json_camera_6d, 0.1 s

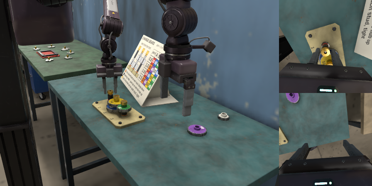R 93 23 665, 0 93 38, 38 35 -86, 110. L -133 -11 1133, 0 93 38, 98 -8 19, 35. Base. Camera 1362, 0 -93 -38
{"right": {"position": [0.093, 0.023, 0.665], "rotation": [0.926, -0.139, 0.351, 0.377, 0.352, -0.857], "gripper": 0.110}, "left": {"position": [-0.133, -0.011, 1.133], "rotation": [-0.204, -0.368, 0.907, 0.979, -0.076, 0.190], "gripper": 0.035}, "base": [0.000, 0.000, 0.000]}

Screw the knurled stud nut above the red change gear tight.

{"right": {"position": [0.093, 0.024, 0.665], "rotation": [0.926, -0.139, 0.350, 0.377, 0.352, -0.857], "gripper": 0.110}, "left": {"position": [-0.133, -0.011, 1.133], "rotation": [-0.640, -0.291, 0.712, 0.769, -0.240, 0.593], "gripper": 0.035}, "base": [0.000, 0.000, 0.000]}
